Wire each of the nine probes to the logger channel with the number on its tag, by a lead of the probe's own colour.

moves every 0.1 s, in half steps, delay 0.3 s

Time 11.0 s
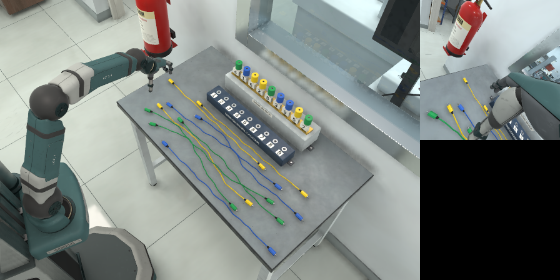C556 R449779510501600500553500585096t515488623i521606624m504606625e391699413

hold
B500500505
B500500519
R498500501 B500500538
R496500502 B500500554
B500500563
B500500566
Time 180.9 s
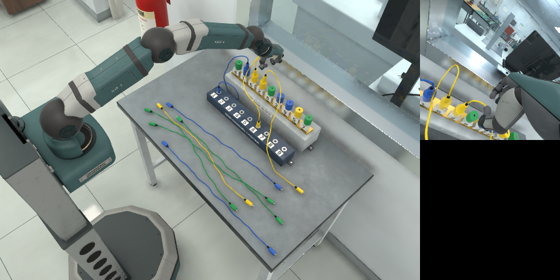C556 R557767513498600502587501549011t518529607i517566608m506544574e464684452

Rt500479517i501523517m499509532
Rt499468516i504533514m498537547
Rt501469509i504527506m501559538
Rt499478500i506516499m501547519
Rt498489498i504506499m502528503
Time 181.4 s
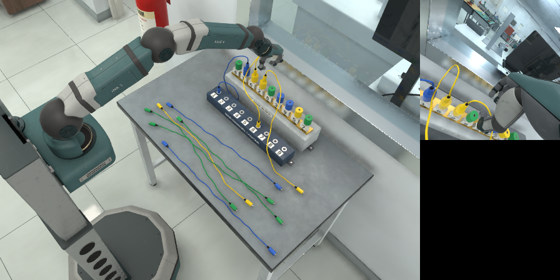C556 R557767513498600502587500549034t518516619i517583623m505546596e464684452

Rm501512500
Ri501501500
Rt499506501i500495501m500496500
Rt500517501i500489501m500489499
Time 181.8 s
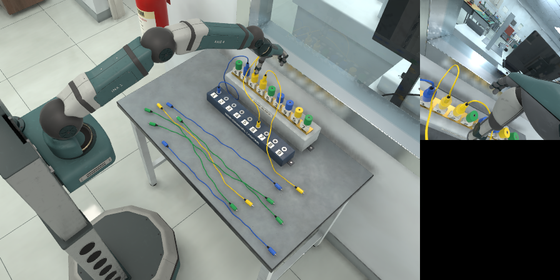C556 R557767513498600502587500549096t516489623i523605624m506601625e464684452

Rt500516501i500487500
R500508504t500513500i500489500m500488500
R496520511500498500500t500513500i500489500m500487500
R495528513497496499500t500514500i500487500m500488500
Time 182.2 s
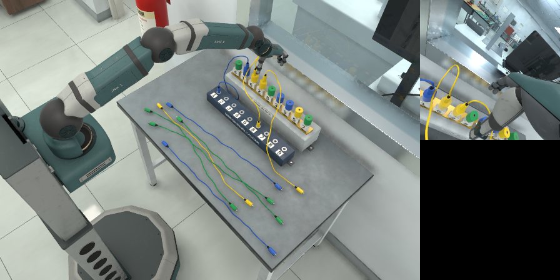C556 R557767513498600502587500549084t515498624i523597626m506597625e464684452

R495528513499494498500t500513500i500488500m500488500
R494528514499496498500t500511500i500488500m500488500
R494528514499496498500t500509500i500488500m500488500
R495528513499496498500t500499500i500498500m500498500
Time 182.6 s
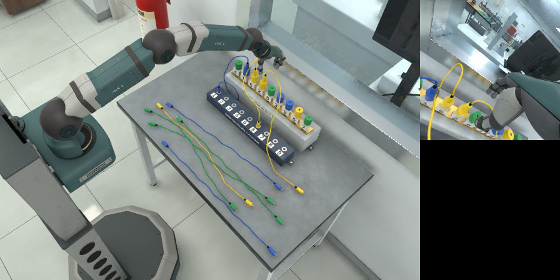C556 R557771515498600501586501550053t515514624i523582625m506583625e464686453

R495530513499496498500t501512497i500493498m500494498
R495528513499496498500t500503500i500496500m500496500
R495526513i500496500
R495516509500498500500t500500501i500501501m500500501
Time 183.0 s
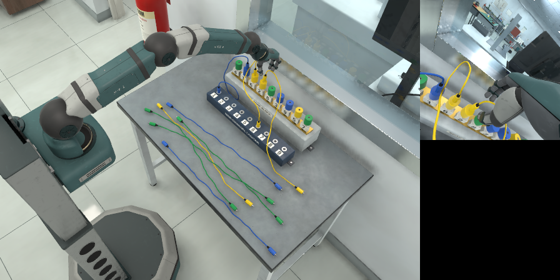C556 R556777518499600501585500553036t515522624i523572625m506572625e465691455

R498506505t501518495i499492498m500492497
Rt500504499i500498500m500498500
Rt499496501i500500501m500500501
Ri501504501
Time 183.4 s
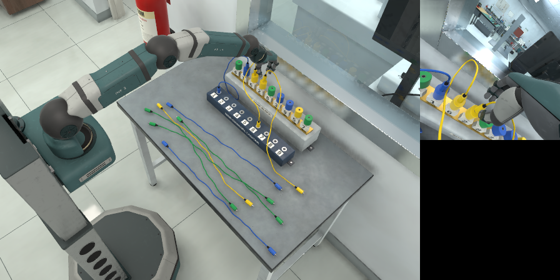C556 R555781520500600500584500555026t516527624i523568625m506568625e465695456

hold
R502502499
R508508498
R513512498t501507500i500495500m500495500
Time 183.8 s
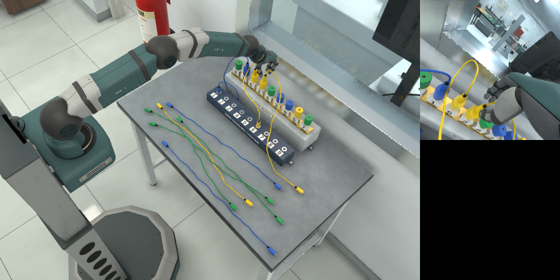C556 R555781521500600500584500555024t515528624i524567625m506567625e465695456

R509508500
R502504499500500500500m500495500
Rt500505500i500495500m500495500
Rt500505500i500495500m500495500
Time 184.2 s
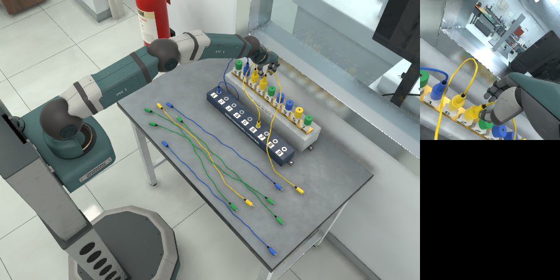C556 R557783520500600500584500555021t515529625i524565625m506565626e465698456

Ri500495500m500494500
Rt500505500i500495500m500494500
Rt500505500i500495500m500494500
Rt499500500i500495500m500495500
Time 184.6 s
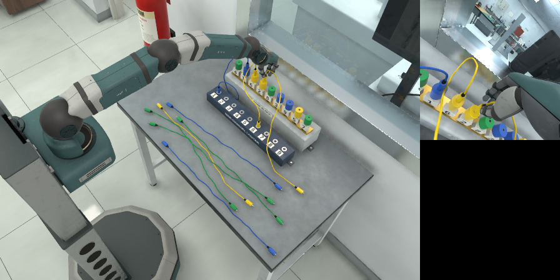C556 R557783520500600500584500555008t516536625i524559625m506558626e466698456

Ri500494500
Rt500506498i499499499m500499499
R493502499t501512497i499497498m500497498
R490506498m500497498
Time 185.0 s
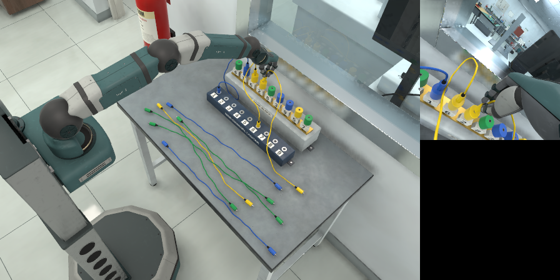C556 R557783520500600500584500555000t515538625i524554626m506552626e466698456

R493512499
R497520499
R497526499
R497528499
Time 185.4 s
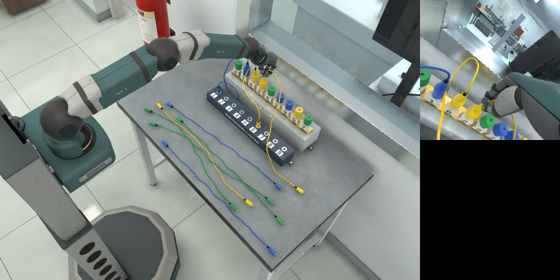C556 R556783520500600500584499555000t515542624i524553625m507551625e465697456

R496534500
R498538501
R498542501
R500544500
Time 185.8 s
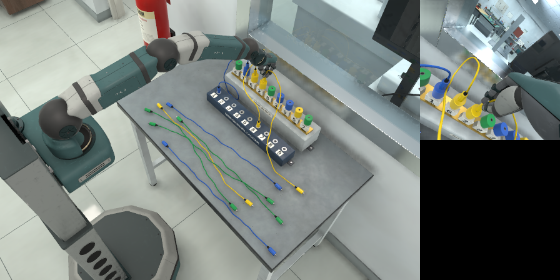C556 R556784520501600501584498555000t515543624i524553625m506549623e465697457

hold
hold
hold
hold
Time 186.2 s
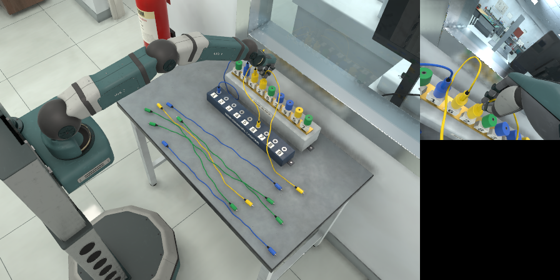C556 R555785520501600501584498555000t515543624i524553625m506547622e465699457

hold
R502544499
R502546499
R502552499
R503556501
R502558499
hold
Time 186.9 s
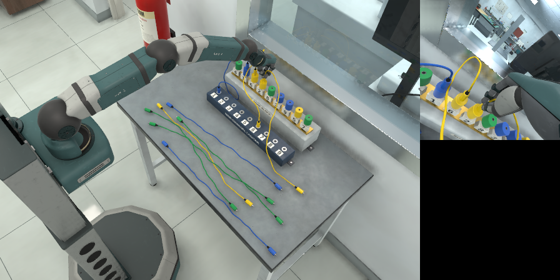C556 R555785520502600501584498555000t516543624i524553625m506546622e465699457

hold
R502532499t501517493i498493497m500498499
R502510499t503526488i497488495m499494497
R504500500t503526487m499493496
R504494500i496488495
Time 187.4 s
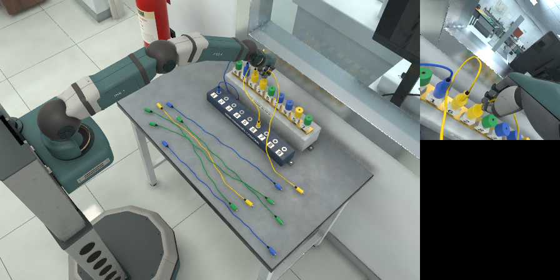C556 R555785520502600502584497555000t516542624i524553625m506546622e466699457

R503494501t501516492i497494497m500500499
Rt499497499i499506500m501512502
Rt499484501i501513501m501520503
Rt499481501i500515501m501522504
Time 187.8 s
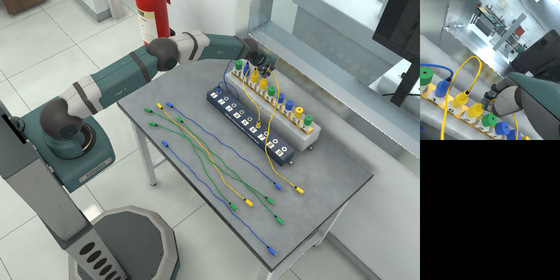C556 R555784520500600500584500555000t516545623i524550624m506545622e465697457

R504500498t499484501i500513501m500519503
Rt499493501i499506501m500506502
Ri500501501m500500501
R500498500i500499500m500497500
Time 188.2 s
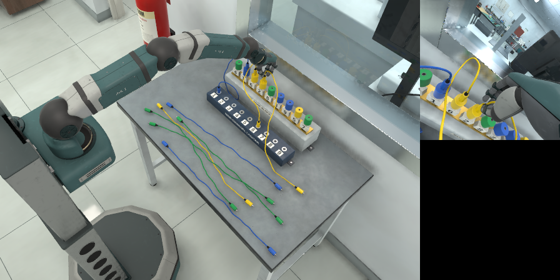C556 R555784520500600500584500555013t516534624i524561625m507562624e465697457

R500478500t500501500
R500456500
R502438499
R501436497
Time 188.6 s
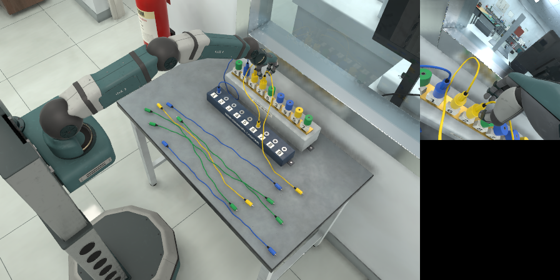C556 R555783520500600500584500555026t515526624i524567626m506567626e465696456

R501438497
R500448500
R500468500
hold
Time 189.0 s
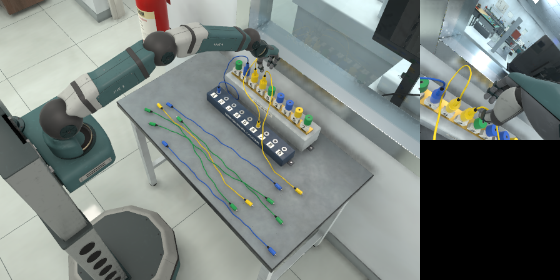C556 R555772520500600500584500555025t515527624i524566625m506567625e464689455

hold
hold
hold
hold
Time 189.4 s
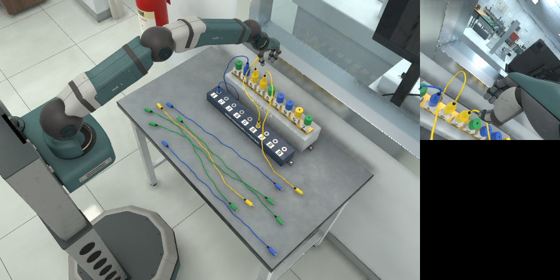C556 R555765520500600500584500555025t515527624i524566625m506567625e463686455

R500500500t500499500i500502500m500499500
Rt500491502i499512503m499491494
Rt500477502i497526502m499481478
Rt500467499i495533499m499479462
Rt501469497i493527496m499486461
Rm500495475
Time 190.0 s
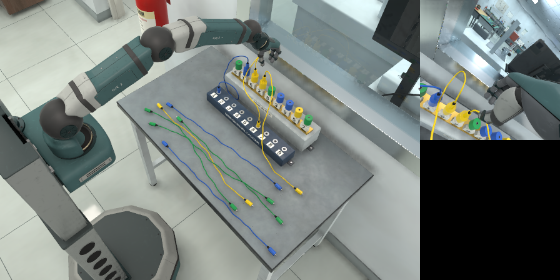C556 R555765520500600500584500555030t515523626i524573627m506561622e463686455

hold
Ri498502499m501500494
Rt500499500m501500495
hold
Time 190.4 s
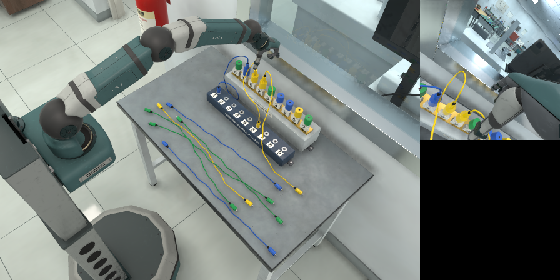C556 R555765520500600500584500555069t515489623i517604625m505543580e463686455

hold
R507504474496498497500t500506502i500493501
R516510446494494492500t500514502i500487501
R523516420491492486500t500513501
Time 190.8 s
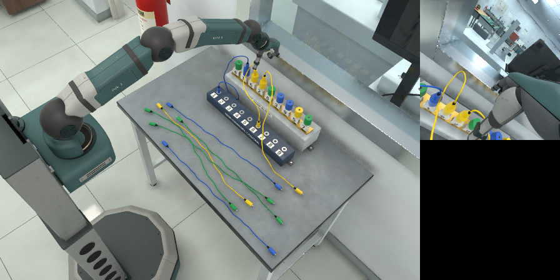C556 R555765520500600500584500555071t515487623i515604624m506543575e463686455

R525520405489492486500t500511500
R525520401489492486500i500493490
R527520400486492485500i500490484
R529520399486492485500t500500497i501490483
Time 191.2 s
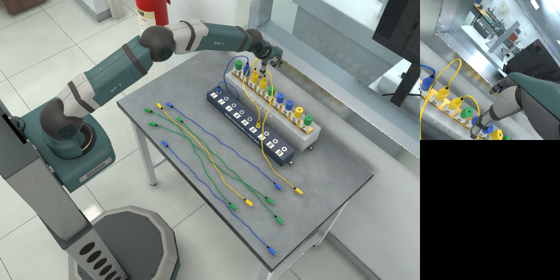C556 R558767510506600496582498557055t515497625i515591626m506543574e464682451

R529520399486492485500t500504494i501491490
R526520398484494486500t500510486i501490496
R526522398482494486500t500511483i501490499
R529522399482494486500t500510487i500495500
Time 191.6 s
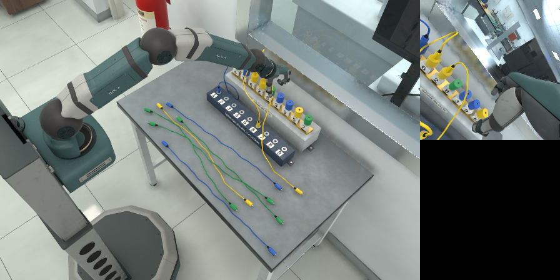C556 R565772487519597487577494563042t516504624i516578609m506543574e466677443

R529524399482494486500t501509493i501495500
R527528400483496488500t501510498
R525534401483496488500t500502499i500497499
R525544405484498490500t500507498i501491496m500500497
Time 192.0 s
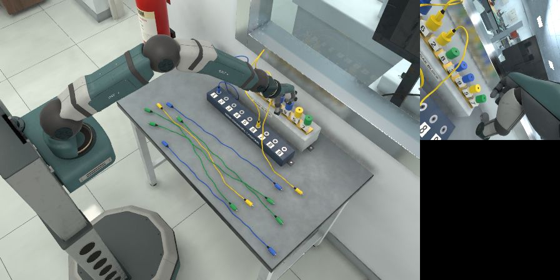C556 R570775468528593478574494567025t516516608i517569608m506543574e468676435

R526550407485498492500t501502500i499500500m500501500
R523560415487500491500i500502501m500500501
R521570421488500493500t500501501i499503502
R519576429490502494500t500507498i501493497m500500498
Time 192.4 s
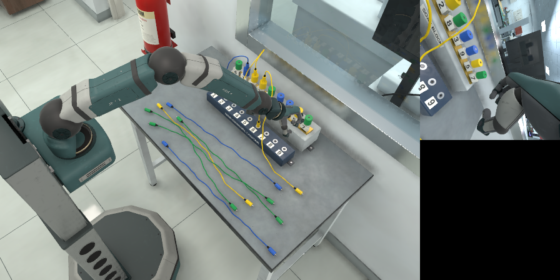C556 R577784445537587466572497570013t516525606i518562606m506543573e472680428

R516584432491502495500t500502500i500501500m499500500
R514590442494504496500m500500501
R513592449496504497500m500500501
R511594454497504499500
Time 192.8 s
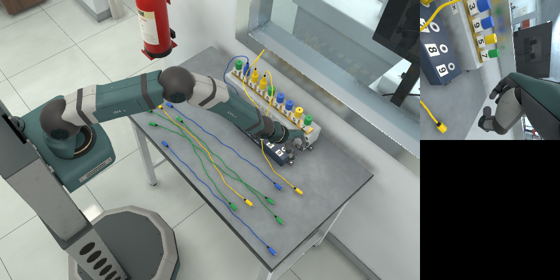C556 R581798429540582459572499569008t517529605i518562606m506543573e477691421

R510594457497504499500
R508582465499504498500
R507564472499504498500
R504534485
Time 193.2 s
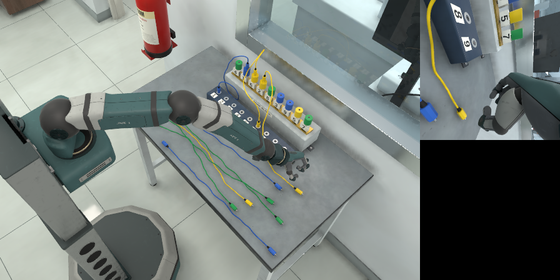C556 R584818419540580456574501567012t517528606i518566607m506543574e480710416

R500510496
hold
hold
hold
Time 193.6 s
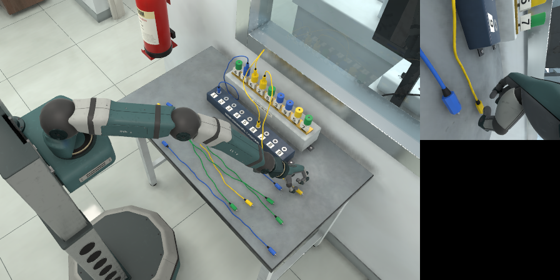C556 R585829414539580454575501566012t517528606i518566607m506543574e480725414

hold
R496514493499500498500
R492528488496500497500
R493532490
R498524496
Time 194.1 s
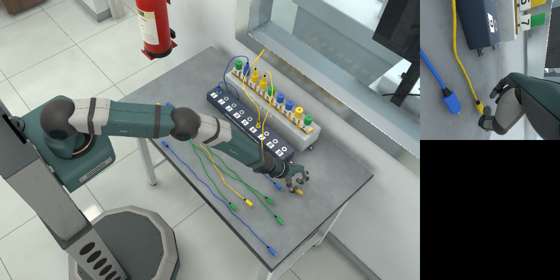C556 R585829414540580454575500566012t517528606i518566607m506543574e480725414

R500514500
hold
R500504500500500500500i500500501
Rt500505501i500496501
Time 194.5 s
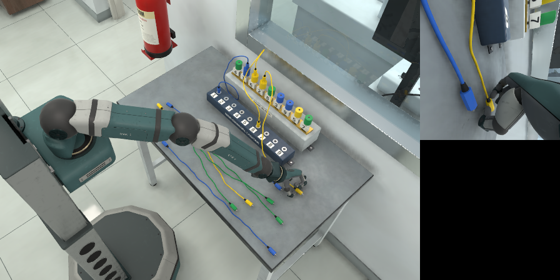C556 R584835412541579453575500566012t517528606i518566607m506543574e479730413

hold
Ri500495500
Rt501502500i501496500
R497504499
Rt501501499
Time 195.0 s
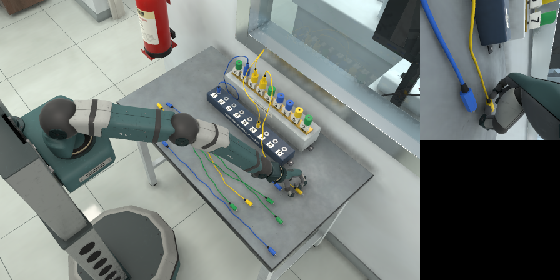C556 R584835412541579453575500566007t517531607i518564608m506543574e479731413

Rt501501498i501496498
Rt501508495i501490495m500500497
Rt502514492i503485491
R499502498t501512494i502488494m500500497
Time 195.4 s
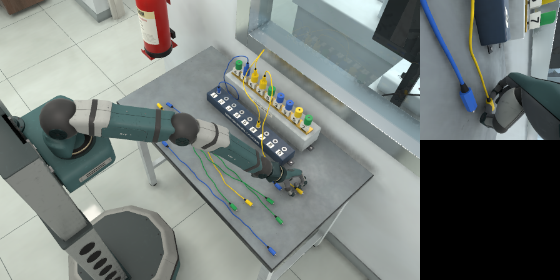C556 R584835412541579453575500566004t517533607i518561608m506543574e479731413

Rt501512495m500500497
Rt501510495i502489495m500500497
Rt501509496i502490495m500500497
R500498500t500506497i501492496m500500497
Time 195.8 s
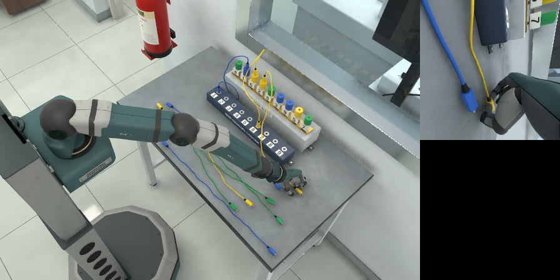C556 R584835412541579453575500566002t518534605i518559607m506543571e479731413

R498474501t500505498i501493497m500500497
R497446504503502501500t500506497m500500497
R487424520511506499500i502492496m500500497
R475420536519510498500t500503499i501496498
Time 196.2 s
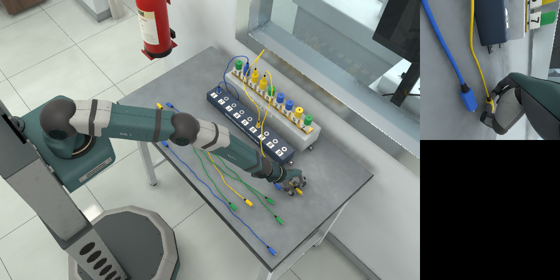C556 R584834412540579453575500566002t518534606i518559607m506544567e479731413

R465430552526514498500t500504498i501495497m500501498
R459446562530516499500t500505498
R456458566533516499500t501506497i501493496m500501499
R455462568534516501500t500507497
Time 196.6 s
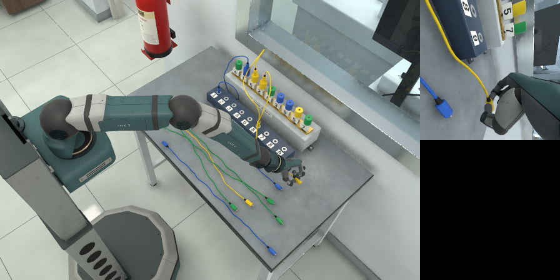C556 R580819418540582459578493562002t518534606i519559608m506544564e481713415

R457462568534516501500t501508496i502491495
R456460570536514500500t500507497i501493496
R456462570534514501500t501508496i502492495
R456462570535514503500t501504498i501495497
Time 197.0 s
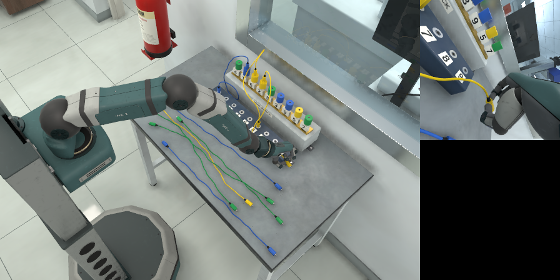C556 R572812430536589473584481551003t518534606i518559608m506545563e479698420

R456464570535514503500t500505498i501494497
R455464568535512503500t500502499i500496498
R455466571536512505500
R455468571536512505500
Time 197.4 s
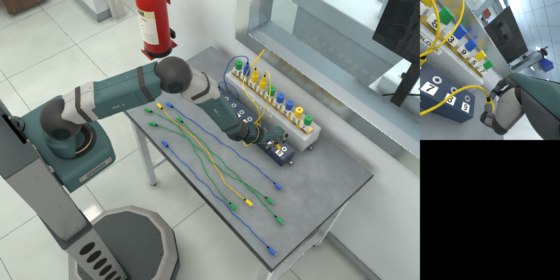C556 R562802447534594496589470533003t518534606i519559608m506545563e475687426

R455470573537510507500
R454472574537510507500
R453478576535508508500
R451482577536508509500
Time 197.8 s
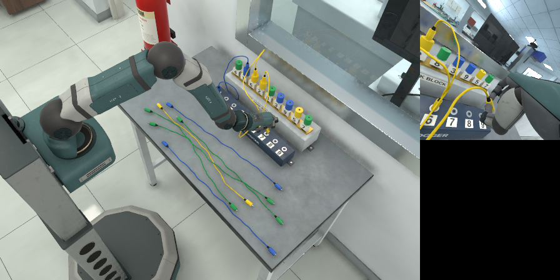C556 R552795462532593517592466517003t518534606i518559608m506545563e471680432

R449486578537508511500
R449488578537506511500
R450494580535504512500t500503499
R449500583535504512500t500502499
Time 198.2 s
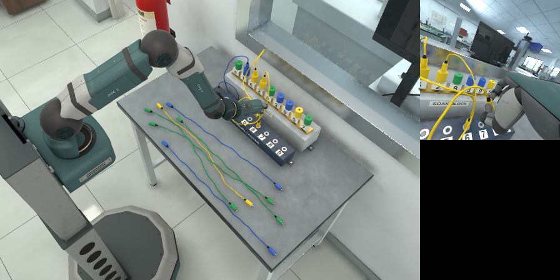C556 R542791479528588539595469502003t518534606i518559608m506545563e466675439

R446506586536504514500t500503499i501495497
R446510586534502515500
R445514587535502516500t500502499i501496498
R445520584533502517500
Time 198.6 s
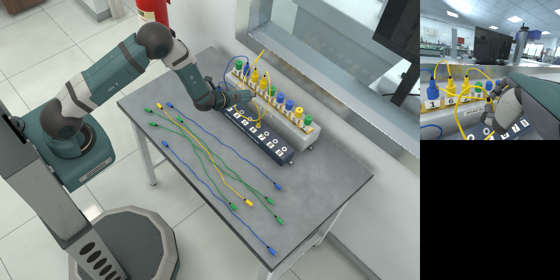C556 R532789496523577560597478491003t518534606i518559608m506545563e463675447

R450536576529500515500t500503498i501495497
R460554564524500513500t500504498i501494497
R474568542516500510500i501495497
R487572520t500503499i501496498
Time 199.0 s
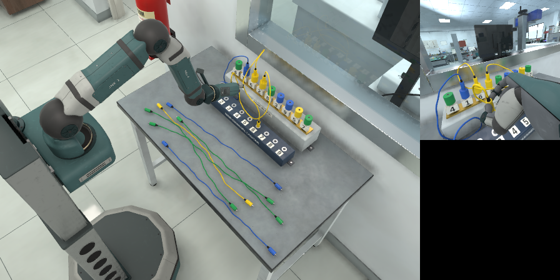C556 R520792514515563576599493486003t518534606i519559608m506545563e459680456

R494570505503500501500
R498560501
R500536500t500504499i501494497
hold
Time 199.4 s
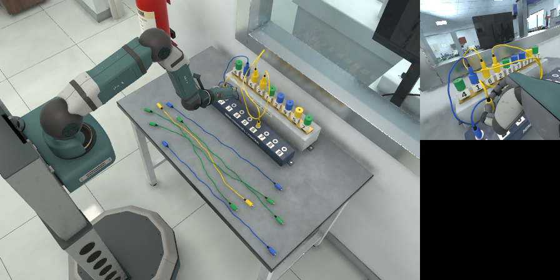C556 R515806522512556582599499486003t518534606i519559608m506545563e459694463

hold
hold
hold
hold
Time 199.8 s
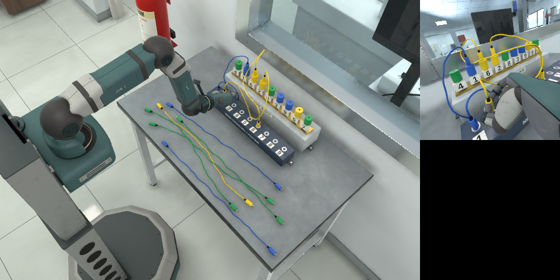C556 R515813522512555582599499486003t518534606i519558608m506545563e460702465

R504504500496500502500i501495498
R510510502493498504500t500504499
R510512502491498504500
R510510502491498504500
Rt500503499i500496497m500500501
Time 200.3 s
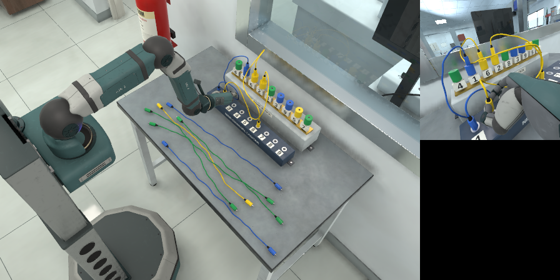C556 R516813522511557582599500486003t517533606i519558608m506545563e460702464

hold
R500500500
Rm500500501
hold
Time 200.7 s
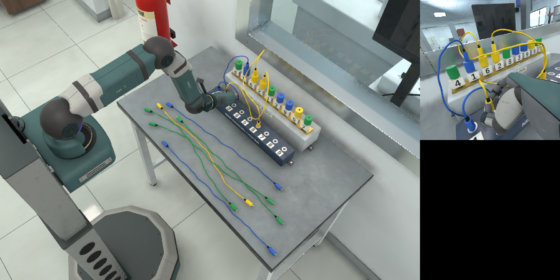C556 R517815522509561579599502487003t517533607i519558608m506545563e461702464

hold
R500502500502500499500
R500504500
R500506500502500499500
R500506500
